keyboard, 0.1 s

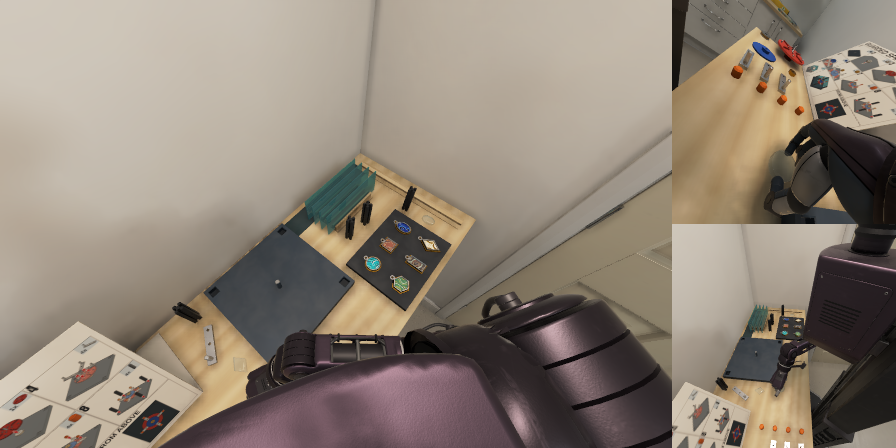R -141 682 -8, 0 100 0, -89 0 -46, 19, tips 14 17 91, 14 60 91, 5 37 54, -8 34 49, -18 34 44. Base. Camera 1554, 0 85 53, 100 0 0

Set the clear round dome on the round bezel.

> d9 r8 w11 e1 x15 middle 0 1 -2 ring 0 1 -1 little 0 1 -1
